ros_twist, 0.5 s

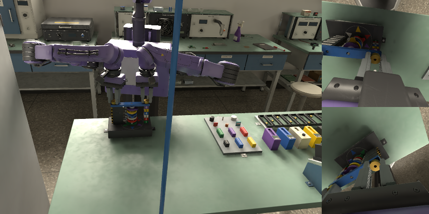R 330 -69 167, 0 0 -100, -19 -98 0, 23. L 301 71 167, -1 0 -100, -13 99 1, 23. Base. Camera 1267 162 698, -86 -2 -51, -6 100 5

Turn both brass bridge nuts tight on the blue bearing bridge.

right_twist: {linear: {x: 0.000, y: -0.002, z: 0.000}, angular: {x: 0.00, y: -0.02, z: -1.99}}
right_gripper: {position: 0.000}
left_twist: {linear: {x: -0.002, y: 0.000, z: 0.000}, angular: {x: 0.00, y: 0.00, z: -0.16}}
left_gripper: {position: 0.000}
cmd_vel: {linear: {x: 0.000, y: 0.000}, angular: {z: 0.000}}
